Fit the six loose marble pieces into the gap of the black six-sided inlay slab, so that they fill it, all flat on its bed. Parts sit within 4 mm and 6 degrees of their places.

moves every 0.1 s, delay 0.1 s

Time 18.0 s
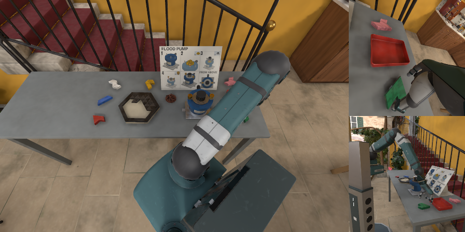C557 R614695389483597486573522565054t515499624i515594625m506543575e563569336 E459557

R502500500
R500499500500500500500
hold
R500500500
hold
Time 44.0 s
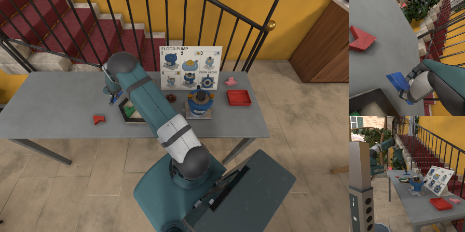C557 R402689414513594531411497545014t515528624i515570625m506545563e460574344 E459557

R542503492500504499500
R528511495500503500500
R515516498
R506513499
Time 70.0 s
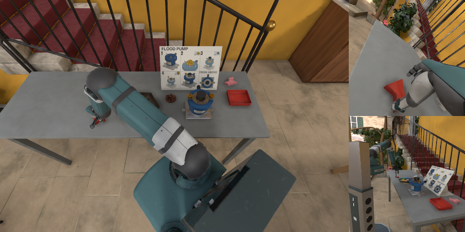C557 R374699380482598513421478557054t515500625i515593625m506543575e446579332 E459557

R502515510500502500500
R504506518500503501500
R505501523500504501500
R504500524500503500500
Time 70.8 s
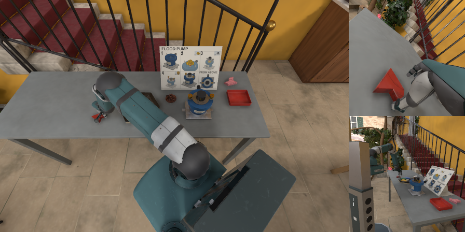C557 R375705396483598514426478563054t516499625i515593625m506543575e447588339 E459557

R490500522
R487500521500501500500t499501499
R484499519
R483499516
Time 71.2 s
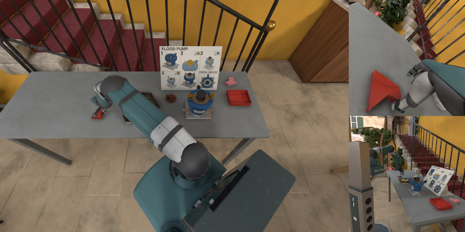C557 R370705405484598515427478565054t515499624i515593625m506543575e447594341 E459557

R487495511
R492490506
R496483503t500501501
R499479501500501501500
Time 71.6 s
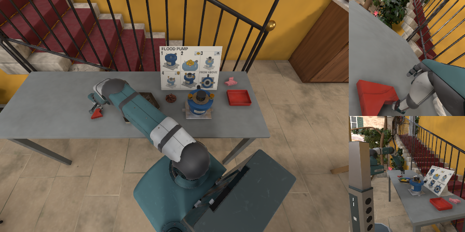C557 R366702409484598515427478565054t515500624i515593625m506543575e447598342 E459557

R501483497496503501500t501500501
R503491493492506502500
R503495491489509503500
R504497490488510504500
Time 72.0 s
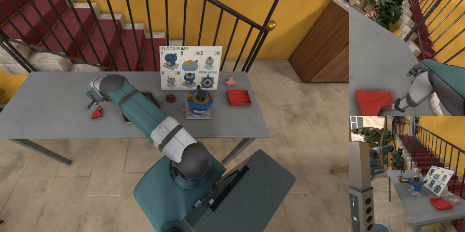C557 R366696407482598509432481570053t515500625i515593625m506543575e447593341 E459557

R504497490488511505500
R504499490488512505500
R504499490488512505500
R504500490489512506500
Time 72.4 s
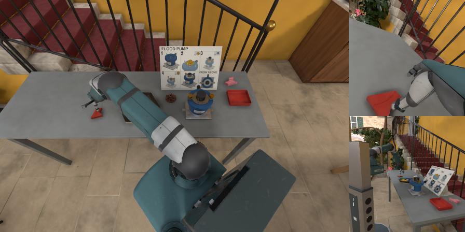C557 R367695402475597495445490583053t515500625i515593625m506543575e448589340 E459557

R504501490490511506500
R504502491491511506500
R503502493493509505500
R503502495495506504500
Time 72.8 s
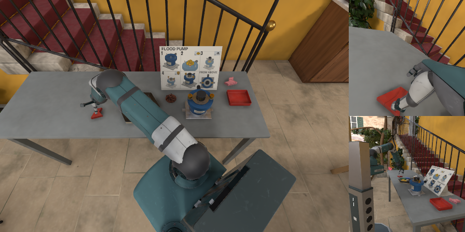C557 R369696398465593487460498592053t515500625i515593625m506543575e448586339 E459557

R502502497497503502500
hold
R500500500500500500500
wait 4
R502505497499502502500t500501500i500498500
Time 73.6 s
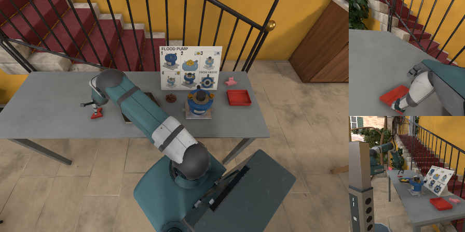C557 R369696397462591485464500593053t515500625i515593625m506543575e448585339 E459557

R503510495498504504500t500505501i500493501m500500498
R503515494498504505500t500501500i500498500m500500499
R502517496499503504500t500506500i500494500m500500498
R502518498t500498500i500501500m500500501
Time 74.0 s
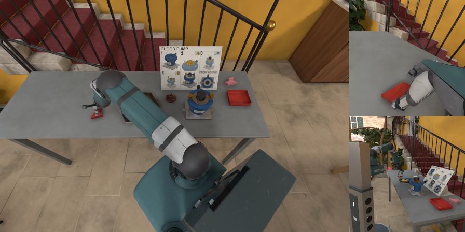C557 R370700395457589485468500595048t516503625i515589626m506544573e448587339 E459557

R501517499t500504500i500495500m500500499
R500510500t500497499i500504499m500500501
Rm500500501
Ri500505500
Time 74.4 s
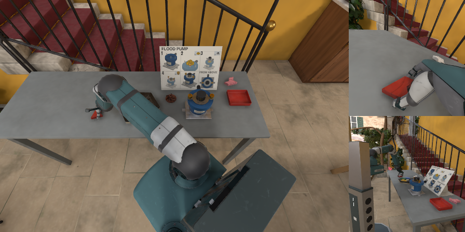C557 R370706395456589486469500595046t516505625i515587626m506544573e447592340 E459557

R500500500t500504500i500494500
Rt500506500i500494500
hold
Rt500505500i499500500
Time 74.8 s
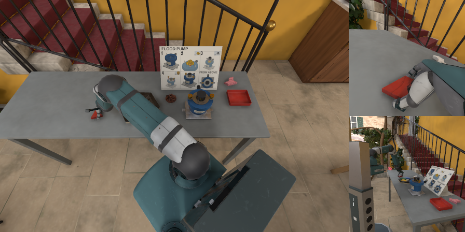C557 R370706395456589486469500595045t516505624i515587625m506543574e447592340 E459557

Rt500505500
hold
Rt500502500i501495500
Rt500507500i501490500m500500497
Rt500512499i501485499
Rt500513499m500500497
Rt501514499i501486499m500500497
Rm500500497
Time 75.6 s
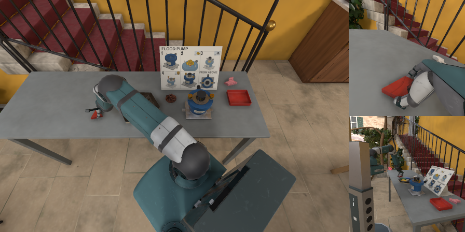C557 R370706395456589486469500595039t515510624i515584625m506544570e447592340 E459557

Rm500500497
Rm500500497
hold
R501498500m500500497
R501492500499502502500
R501485500499503504500m500500497
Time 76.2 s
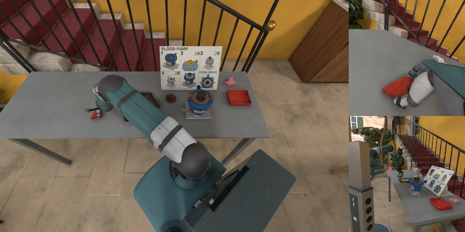C557 R370706394456589486469500595039t516510624i515584625m506544566e447592340 E459557

R501480500
R500477500
R500478500m500501499
R500481500
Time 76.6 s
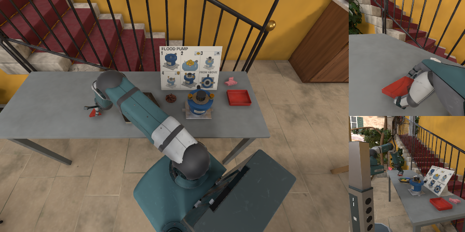C557 R370699395452587486472500596039t515510624i515584625m506544563e448586339 E459557

R500488500
hold
hold
hold
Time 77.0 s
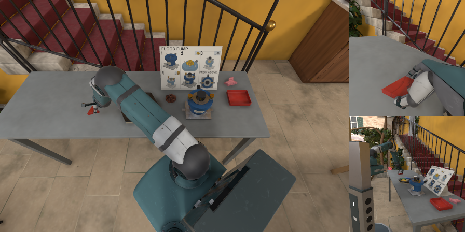C557 R370694395452587486472500596040t515510624i515584625m506545563e449582338 E459557

R510498499500501500500
R521497499500502500500
R532495498500503500500
R540495497500504500500
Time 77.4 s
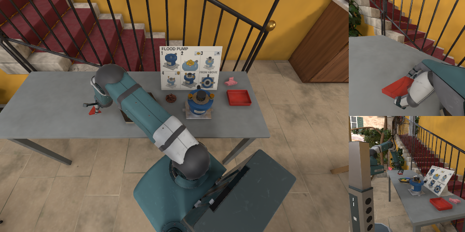C557 R374693394452587487473500596040t515510624i515584625m506545563e451580338 E459557

R545494496499505500500
R548494496499506500500
R550495496500506500500
R551496497500506499500
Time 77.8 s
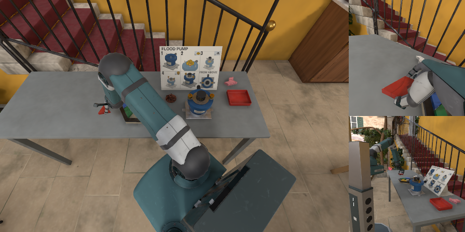C557 R392691393451587490480500598040t515510624i515584625m506545563e457571339 E459557

R550498497499506499500
R550499496499507499500
R550500496500507500500
R550501497500507500500
